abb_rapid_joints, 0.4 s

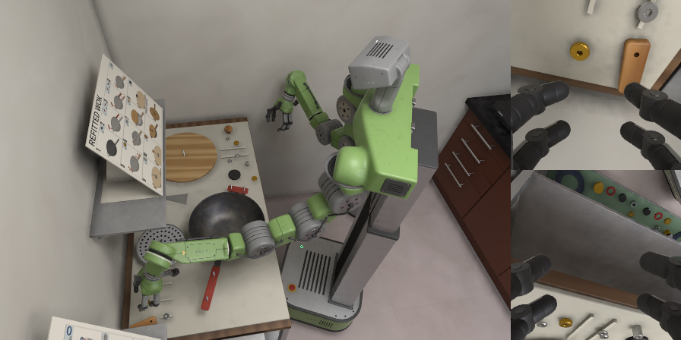R joints 46 -20 74 56 86 -149 -120, 417 -404 75, 23 32 -92, -82 58 0, 66, tips 18 -41 142, 18 41 143, -18 41 142, -18 -41 143. L joints 35 33 34 43 31 -106 -51, 618 579 127, 29 25 -92, -65 76 0, 42, tips 18 29 147, 18 -29 146, -18 -29 147, -18 29 147. Torso joints 694. Base. Camera 170 883 1327, 16 -61 -78, -96 -29 2
T_ROB_R: MoveAbsJ [46.1,-19.6,74.2,55.9,86.1,-149.1,-120.4], vmax, fine, tool0;
T_ROB_R: g_MoveTo 66.1;
T_ROB_R: Set_thumb [18.5,-40.9,142.3];
T_ROB_R: Set_index [18.4,41.2,142.7];
T_ROB_R: Set_middle [-18.4,41.3,142.3];
T_ROB_R: Set_ring [-18.4,-41.1,142.6];
T_ROB_L: MoveAbsJ [34.5,33.4,34.0,43.0,31.2,-106.0,-50.8], vmax, fine, tool0;
T_ROB_L: g_MoveTo 42.0;
T_ROB_L: Set_thumb [18.3,29.2,146.6];
T_ROB_L: Set_index [18.4,-28.8,146.3];
T_ROB_L: Set_middle [-18.4,-29.1,146.5];
T_ROB_L: Set_ring [-18.4,29.2,146.6];
Set_torso [693.8];
Set_base [0.0,0.0,0.0];

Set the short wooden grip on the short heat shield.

T_ROB_R: MoveAbsJ [46.1,-19.8,75.1,55.7,86.9,-150.0,-119.5], vmax, fine, tool0;
T_ROB_R: g_MoveTo 66.2;
T_ROB_R: Set_thumb [18.4,-40.9,142.2];
T_ROB_R: Set_index [18.4,41.1,142.8];
T_ROB_R: Set_middle [-18.4,41.5,143.1];
T_ROB_R: Set_ring [-18.4,-40.6,142.1];
T_ROB_L: MoveAbsJ [34.5,33.7,33.7,43.6,31.7,-107.0,-50.3], vmax, fine, tool0;
T_ROB_L: g_MoveTo 42.7;
T_ROB_L: Set_thumb [18.3,29.1,146.6];
T_ROB_L: Set_index [18.4,-29.1,146.4];
T_ROB_L: Set_middle [-18.4,-29.5,146.6];
T_ROB_L: Set_ring [-18.4,29.6,146.7];
Set_torso [679.9];
Set_base [-0.1,-0.1,0.0];
